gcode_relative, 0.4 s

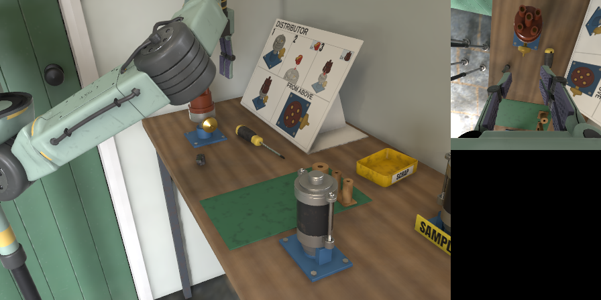R 662 217 220, -4 12 -99, 96 29 0, 50. Base. Camera 457 -702 497, 20 86 -47, 96 -27 -9

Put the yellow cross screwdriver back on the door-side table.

M2
